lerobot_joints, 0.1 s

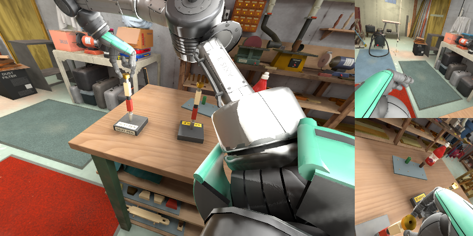R joints 137 25 -136 55 104 -115 125, 555 -352 1163, 0 0 -100, -43 -90 0, 12, tips 15 28 124, 15 65 126, 6 44 66, -10 41 59, -21 41 53. L joints 86 47 -42 134 55 -91 108, 448 54 1235, 38 -65 -66, -91 -38 -15, 96, tips 15 12 123, 21 -106 124, 4 -106 125, -13 -107 122, -28 -104 102. Torso joints 249. Base. Head -52 30. Camera 109 -71 1320, 47 -68 -56, -78 -62 9
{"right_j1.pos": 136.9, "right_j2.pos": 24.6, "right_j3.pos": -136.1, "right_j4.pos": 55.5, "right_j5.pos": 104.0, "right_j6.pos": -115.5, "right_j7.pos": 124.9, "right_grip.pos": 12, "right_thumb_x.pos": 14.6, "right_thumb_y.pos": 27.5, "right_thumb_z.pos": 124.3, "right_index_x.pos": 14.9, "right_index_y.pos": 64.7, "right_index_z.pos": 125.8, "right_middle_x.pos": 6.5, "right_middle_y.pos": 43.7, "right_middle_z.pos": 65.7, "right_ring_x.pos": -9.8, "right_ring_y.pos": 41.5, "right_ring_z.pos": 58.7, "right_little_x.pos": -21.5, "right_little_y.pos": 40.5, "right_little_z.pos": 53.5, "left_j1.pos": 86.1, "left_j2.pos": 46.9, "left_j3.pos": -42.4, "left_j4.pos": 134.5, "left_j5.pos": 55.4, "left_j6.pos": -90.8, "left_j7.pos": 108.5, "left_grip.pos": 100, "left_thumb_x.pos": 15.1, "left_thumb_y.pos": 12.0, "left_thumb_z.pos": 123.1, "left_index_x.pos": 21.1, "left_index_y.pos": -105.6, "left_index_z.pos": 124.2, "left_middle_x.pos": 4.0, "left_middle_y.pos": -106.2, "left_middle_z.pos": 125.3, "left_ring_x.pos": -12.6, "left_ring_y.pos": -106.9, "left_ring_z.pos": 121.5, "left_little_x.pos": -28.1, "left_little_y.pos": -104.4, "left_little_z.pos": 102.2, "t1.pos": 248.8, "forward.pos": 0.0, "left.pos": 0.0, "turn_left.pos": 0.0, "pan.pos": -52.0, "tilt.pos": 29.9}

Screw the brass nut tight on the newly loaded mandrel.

{"right_j1.pos": 137.0, "right_j2.pos": 24.8, "right_j3.pos": -136.0, "right_j4.pos": 56.0, "right_j5.pos": 103.3, "right_j6.pos": -114.6, "right_j7.pos": 123.5, "right_grip.pos": 12, "right_thumb_x.pos": 14.1, "right_thumb_y.pos": 27.0, "right_thumb_z.pos": 124.3, "right_index_x.pos": 14.9, "right_index_y.pos": 65.6, "right_index_z.pos": 125.8, "right_middle_x.pos": 6.4, "right_middle_y.pos": 43.8, "right_middle_z.pos": 65.8, "right_ring_x.pos": -9.9, "right_ring_y.pos": 41.7, "right_ring_z.pos": 58.4, "right_little_x.pos": -21.1, "right_little_y.pos": 40.5, "right_little_z.pos": 53.5, "left_j1.pos": 86.1, "left_j2.pos": 46.8, "left_j3.pos": -42.4, "left_j4.pos": 134.4, "left_j5.pos": 55.4, "left_j6.pos": -90.8, "left_j7.pos": 108.5, "left_grip.pos": 100, "left_thumb_x.pos": 15.0, "left_thumb_y.pos": 12.0, "left_thumb_z.pos": 123.1, "left_index_x.pos": 21.1, "left_index_y.pos": -105.6, "left_index_z.pos": 124.2, "left_middle_x.pos": 4.0, "left_middle_y.pos": -106.2, "left_middle_z.pos": 125.3, "left_ring_x.pos": -12.6, "left_ring_y.pos": -106.9, "left_ring_z.pos": 121.5, "left_little_x.pos": -28.1, "left_little_y.pos": -104.4, "left_little_z.pos": 102.2, "t1.pos": 248.8, "forward.pos": 0.1, "left.pos": -0.1, "turn_left.pos": 0.0, "pan.pos": -51.9, "tilt.pos": 29.9}
